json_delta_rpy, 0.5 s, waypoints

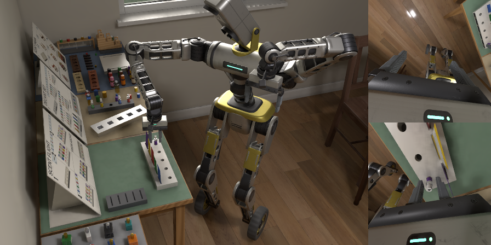R 389 -243 850, 0 0 -100, 62 -79 0, 31. L 338 221 1190, 0 0 -100, 0 -100 0, 110. Base. Camera 1532 627 2015, -68 -43 -60, -53 85 0

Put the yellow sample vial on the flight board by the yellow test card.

{"right": {"position": {"x": 0.0, "y": 0.0, "z": 30.0}, "rotation": {"roll": 0.3, "pitch": -0.3, "yaw": -0.9}}, "left": {"position": {"x": -0.6, "y": 0.5, "z": -0.1}}}
